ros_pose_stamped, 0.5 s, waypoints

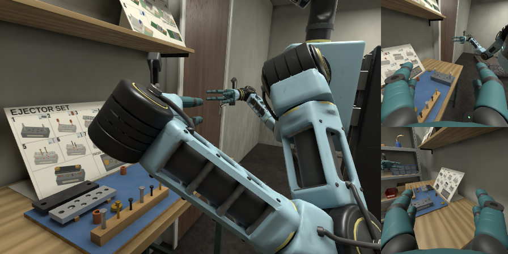R 473 -320 1157, 46 89 -7, 89 -46 2, 112, tips 19 -66 131, 19 66 131, -19 66 131, -19 -66 131. L 292 331 1166, 46 -89 -7, -89 -46 2, 112, tips 19 66 131, 19 -66 131, -19 -66 131, -19 66 131. Base. Camera 22 691 1226, 50 -84 -20, -86 -51 4
right_pose: {position: {x: 0.4733, y: -0.3197, z: 1.1570}, orientation: {x: -0.620, y: -0.388, z: -0.587, w: 0.347}}
right_gripper: {position: 0.1117}
right_thumb: {thumb_x: 0.0186, thumb_y: -0.0658, thumb_z: 0.1312}
right_index: {index_x: 0.0186, index_y: 0.0657, index_z: 0.1312}
right_middle: {middle_x: -0.0186, middle_y: 0.0657, middle_z: 0.1312}
right_ring: {ring_x: -0.0186, ring_y: -0.0657, ring_z: 0.1312}
left_pose: {position: {x: 0.2921, y: 0.3306, z: 1.1659}, orientation: {x: 0.628, y: -0.375, z: 0.579, w: 0.359}}
left_gripper: {position: 0.1117}
left_thumb: {thumb_x: 0.0186, thumb_y: 0.0661, thumb_z: 0.1310}
left_index: {index_x: 0.0186, index_y: -0.0662, index_z: 0.1310}
left_middle: {middle_x: -0.0186, middle_y: -0.0662, middle_z: 0.1310}
left_ring: {ring_x: -0.0186, ring_y: 0.0662, ring_z: 0.1310}
base: {forward: 0.0000, left: 0.0000, turn_left: 0.000}

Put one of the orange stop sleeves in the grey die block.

right_pose: {position: {x: 0.4733, y: -0.3212, z: 1.1566}, orientation: {x: -0.620, y: -0.388, z: -0.587, w: 0.347}}
left_pose: {position: {x: 0.2921, y: 0.3292, z: 1.1663}, orientation: {x: 0.628, y: -0.375, z: 0.580, w: 0.359}}
base: {forward: 0.0488, left: -0.0790, turn_left: 0.042}
